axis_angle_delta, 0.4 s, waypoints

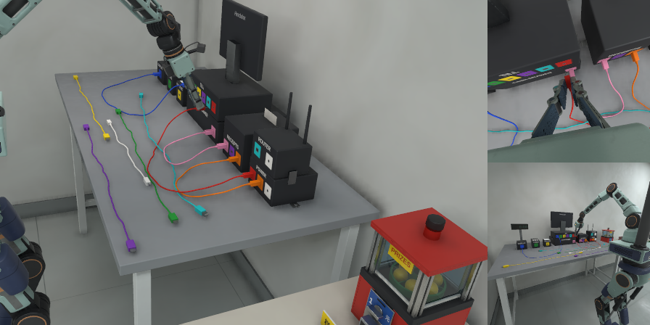R 669 96 995, 44 -1 -90, 0 -100 1, 12. Base. Camera 156 -1297 1547, 40 79 -46, 91 -41 8

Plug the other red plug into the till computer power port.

position: 2.2 0.1 0.0; rotation: -0.77 0.00 -0.64 0.6; gripper: 0.0
base: 0.0 0.0 0.0
